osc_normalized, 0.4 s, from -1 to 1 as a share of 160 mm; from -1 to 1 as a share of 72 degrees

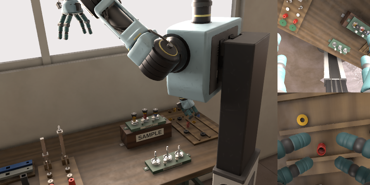R 256 -376 76, -21 -27 -94, -80 60 0, 28, tips 19 -22 109, 19 22 109, -19 22 109, -19 -22 109. L 559 114 606, 0 0 -100, 0 -100 0, 112, tips 19 66 131, 19 -66 131, -19 -66 131, -19 66 131. Base. Camera -323 847 777, 57 -73 -37, -80 -59 -5

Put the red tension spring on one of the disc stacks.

[0.002, 0.001, -0.006, 0.000, 0.000, 0.000, 0.50, 0.000, 0.000, 0.000, 0.000, 0.000, 0.000, 0.000, 0.000, 0.000, 0.000, 0.000, 0.000, 0.000, 0.000, 0.000, 0.000, 0.000, 0.000, -1.00, 0.000, 0.000, 0.000, 0.000, 0.000, 0.000, 0.000, 0.000, 0.000, 0.000, 0.000, 0.000, 0.000, 0.000, 0.000]
